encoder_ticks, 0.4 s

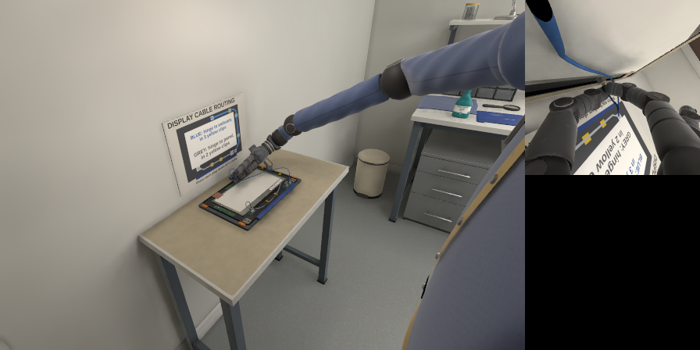R joints 67 43 -99 58 -15 52 -5, 951 -266 870, 19 89 -40, -76 40 52, 54, tips 0 -17 178, 15 -3 167, -15 122 159. Torso joints 829. Base. Camera 164 330 1468, 61 -59 -52, -72 -70 -5
2810,2539,924,2713,1878,2642,1994,54,0,-17,178,15,-3,167,-15,122,159,829,0,0,2048

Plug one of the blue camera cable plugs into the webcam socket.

2808,2536,925,2709,1879,2643,1994,39,0,-7,175,15,-14,160,-15,122,159,829,0,0,2048
